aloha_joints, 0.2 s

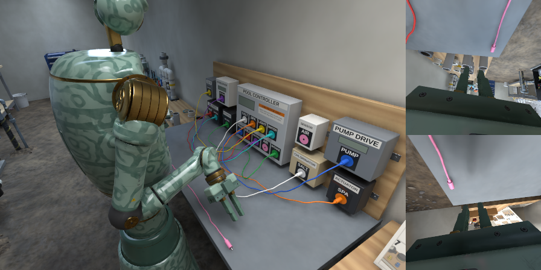R joints -21 2 -9 132 -4 -123 117, 253 -347 94, 16 -68 -71, 97 23 -1, 21. L joints -22 16 6 135 16 -126 117, 250 446 121, 13 69 -71, -98 21 2, 20. Torso joints 403. Base. Camera -37 -734 655, 38 79 -48, 89 -46 -6
[-0.377, 0.274, 0.104, 2.359, 0.284, -2.200, 2.035, 0.18, -0.364, 0.042, -0.162, 2.301, -0.074, -2.147, 2.045, 0.19, 0.403, 0.000, 0.000, 0.000]

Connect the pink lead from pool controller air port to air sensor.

[-0.451, 0.282, 0.168, 2.258, 0.242, -2.084, 2.110, 0.18, -0.408, -0.013, -0.109, 2.266, -0.114, -2.138, 2.137, 0.19, 0.403, 0.000, 0.000, 0.000]
